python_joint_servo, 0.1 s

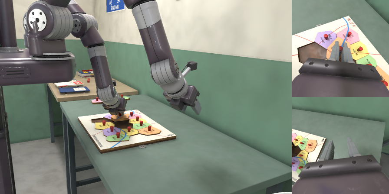R joints 44 25 63 71 92 46 27, 470 -366 191, 70 33 -64, 43 -90 0, 42. L joints -53 48 72 44 113 -58 163, 379 53 67, 51 61 -60, 77 -64 0, 13. Torso joints 839. Base. Camera -36 -1005 431, 45 86 -25, 89 -46 2
right.servo_j([0.776, 0.439, 1.100, 1.241, 1.605, 0.808, 0.478])
right.gripper.move(0.042)
left.servo_j([-0.923, 0.846, 1.265, 0.771, 1.975, -1.004, 2.845])
left.gripper.move(0.013)
torso.move(0.839)
base.move(0.000, 0.000, 0.000)

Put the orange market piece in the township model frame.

right.servo_j([0.776, 0.440, 1.099, 1.240, 1.605, 0.808, 0.478])
left.servo_j([-0.925, 0.879, 1.247, 0.752, 1.988, -1.008, 2.840])
left.gripper.move(0.000)
